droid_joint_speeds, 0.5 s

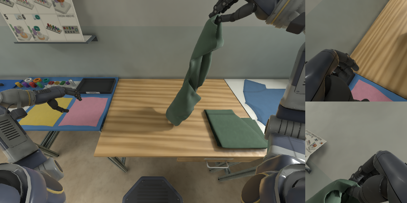R joints 48 77 -25 89 96 -63 -17, 546 -197 695, 57 60 -56, 38 41 83, 1, tips 15 36 126, 22 51 126, 1 52 126, -13 47 122, -28 49 110. L joints 63 44 -18 96 71 -107 -43, 445 387 372, 21 -15 -96, -78 57 -26, 60, tips 15 -9 124, 21 -84 125, 4 -84 125, -13 -84 122, -28 -87 109. Torso joints 577. Base. Head 0 49. Camera 112 0 775, 66 0 -75, 0 -100 0

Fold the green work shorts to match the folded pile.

[0.00, 0.00, 0.00, 0.01, 0.00, 0.00, 0.02, 1.00, 0.000, 0.000, 0.000, 0.000, 0.000, 0.000, 0.000, 0.000, 0.000, 0.000, 0.000, 0.000, 0.000, 0.000, 0.000, 0.00, 0.00, 0.00, 0.00, 0.00, 0.00, 0.00, 0.38, 0.000, 0.000, 0.000, 0.000, 0.000, 0.000, 0.000, 0.000, 0.000, 0.000, 0.000, 0.000, 0.000, 0.000, 0.000, 0.000, 0.000, 0.000, 0.000, 0.00, 0.00]
